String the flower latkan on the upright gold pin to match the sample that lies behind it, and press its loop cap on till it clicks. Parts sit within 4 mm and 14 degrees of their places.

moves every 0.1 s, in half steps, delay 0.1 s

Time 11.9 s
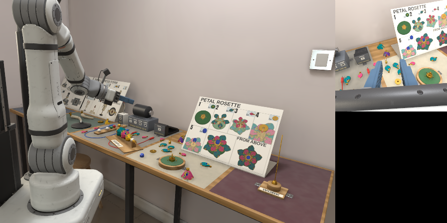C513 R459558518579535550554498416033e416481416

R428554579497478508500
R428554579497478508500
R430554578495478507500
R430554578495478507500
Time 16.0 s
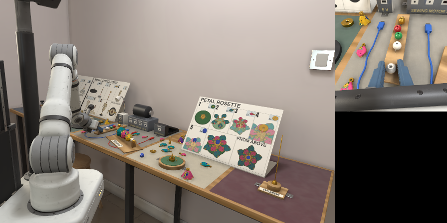C513 R403616588532555577592500461020e398509489

hold
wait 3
R500482500
R503462497
R519440486500504500500
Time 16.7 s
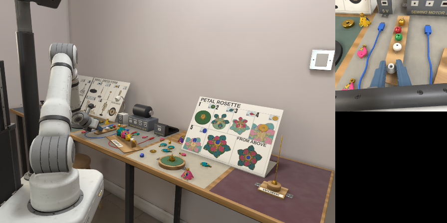C513 R403614588532555577592500462019e398509488

R539432471500510500500
R561442454500514500500
R579460441500518500500
R589470435500520500500
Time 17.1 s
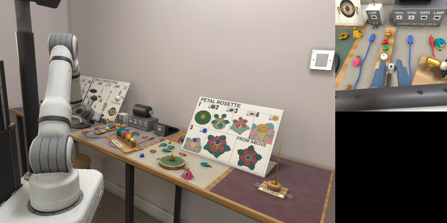C513 R413602580537555574589500455019e403500479

R589472432500522500500
R589472432500522500500
R589472432499522498500
R589470432499522498500
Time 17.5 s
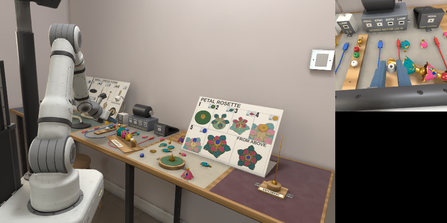C513 R431596566548555568582500442019e409493469

R589472432500522500500
R589472432500522500500
R589472432500522500500
R589472432500522500500
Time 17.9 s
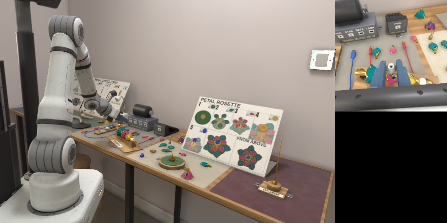C513 R450590552558555560572500430019e415488458

R589472432499522498500
R589472432499522498500
R588474433500520500500
R591474433500520500500
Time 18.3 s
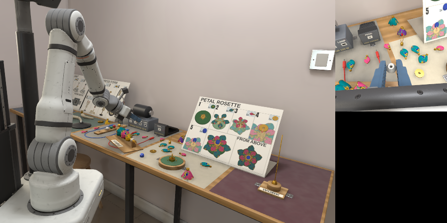C513 R469584538566555550561500420019e419484447

R592474435500522500500
R590474436500522500500
R592474435499522498500
R592474435499520498500
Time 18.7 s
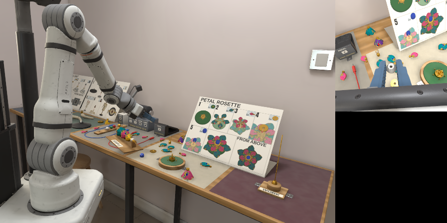C513 R488579524573556540548500412019e422482438

R592476435500520500500
R593478437502522499500
R593478437500522497500
R592478438499522498500
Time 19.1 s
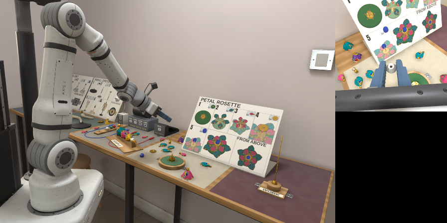C513 R507574510578556529534501406019e423482434

R593478439500522500500
R595478438500520500500
R595480438499520498500
R595480438499522498500
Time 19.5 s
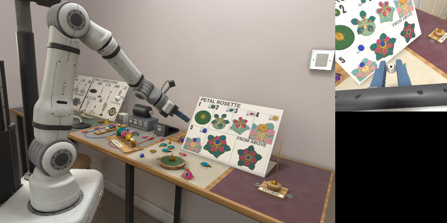C513 R527570497581556517520500402019e427482433

R594482441500522500500
R596482442500520500500
R594482441499520498500
R594482441499522498500
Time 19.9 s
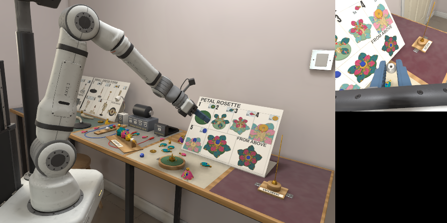C513 R547566485583556504505500400019e434483435

R594480441500522497500
R596482442502520499500
R594482441500520500500
R594482441499520498500
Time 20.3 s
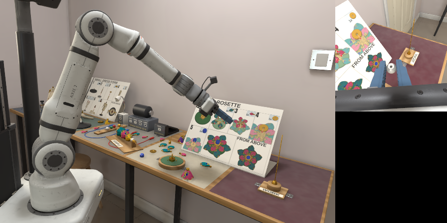C513 R566563472583556492490500400019e445486437

R593482442499520498500
R590482445500520500500
R584484447500520500500
R565488459500514497500
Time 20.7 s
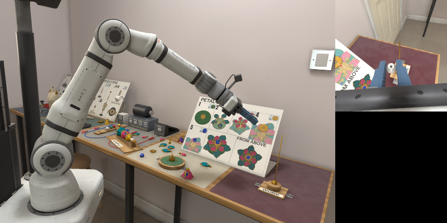C513 R586559460580556480476500403019e457492439

R544490472500510497500
R521492484
hold
hold
